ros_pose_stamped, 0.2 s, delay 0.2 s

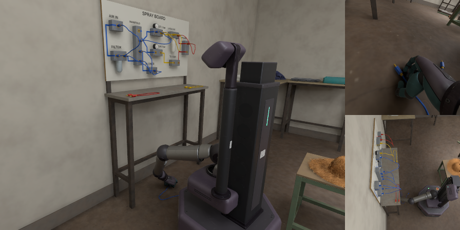R 603 -142 -1, 33 -22 -92, -55 -84 0, 18, tips 17 24 106, 17 70 107, 6 44 74, -9 40 66, -21 39 60. Base. Camera -502 873 996, 71 -66 -25, -68 -74 2
pose: {position: {x: 0.6033, y: -0.1417, z: -0.0015}, orientation: {x: 0.939, y: -0.281, z: 0.191, w: 0.058}}
gripper: {position: 0.0177}
thumb: {thumb_x: 0.0170, thumb_y: 0.0239, thumb_z: 0.1064}
index: {index_x: 0.0169, index_y: 0.0697, index_z: 0.1074}
middle: {middle_x: 0.0061, middle_y: 0.0435, middle_z: 0.0743}
ring: {ring_x: -0.0095, ring_y: 0.0404, ring_z: 0.0658}
little: {little_x: -0.0208, little_y: 0.0395, little_z: 0.0596}
base: {forward: 0.0000, left: 0.0000, turn_left: 0.000}

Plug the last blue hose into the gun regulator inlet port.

pose: {position: {x: 0.6035, y: -0.1415, z: -0.0074}, orientation: {x: 0.939, y: -0.280, z: 0.191, w: 0.057}}
gripper: {position: 0.0117}
thumb: {thumb_x: 0.0170, thumb_y: 0.0283, thumb_z: 0.1065}
index: {index_x: 0.0170, index_y: 0.0660, index_z: 0.1080}
middle: {middle_x: 0.0061, middle_y: 0.0435, middle_z: 0.0744}
ring: {ring_x: -0.0095, ring_y: 0.0406, ring_z: 0.0657}
little: {little_x: -0.0211, little_y: 0.0399, little_z: 0.0593}
base: {forward: 0.0001, left: -0.0002, turn_left: 0.000}
